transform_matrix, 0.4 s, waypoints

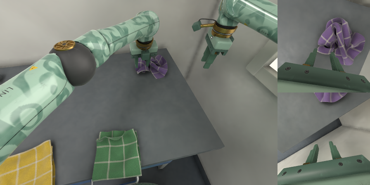R 580 -281 989, 0 1 -100, 99 -12 0, 36. L 646 -17 923, 18 4 -98, 21 -98 -1, 43. Base. Head 0 52. Camera 158 -1 1324, 62 0 -79, 0 -100 0
right matrix: 0.124 0.992 0.004 0.580 0.992 -0.124 0.006 -0.281 0.007 0.003 -1.000 0.989; gripper: 0.036
left matrix: 0.962 0.206 0.178 0.646 0.202 -0.979 0.043 -0.017 0.183 -0.005 -0.983 0.923; gripper: 0.043
base: 0.000 0.000 0.000
head: -0.002 0.908

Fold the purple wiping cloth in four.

right matrix: 0.124 0.992 0.004 0.580 0.992 -0.124 0.006 -0.281 0.006 0.003 -1.000 0.989
left matrix: 0.962 0.207 0.176 0.647 0.202 -0.978 0.043 -0.017 0.181 -0.006 -0.983 0.920
head: -0.001 0.908
